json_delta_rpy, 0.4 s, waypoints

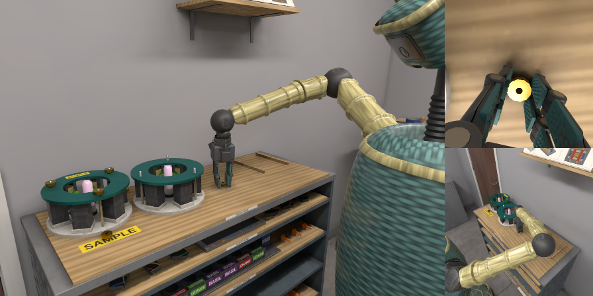R 686 -196 913, 0 0 -100, -62 -78 0, 27. Base. Camera 46 690 1362, 56 -78 -28, -81 -59 0

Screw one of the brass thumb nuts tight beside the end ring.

{"arm": {"position": {"x": 19.1, "y": 17.6, "z": 83.9}, "rotation": {"roll": 0.2, "pitch": 0.0, "yaw": 10.1}, "grip": 0.15}}
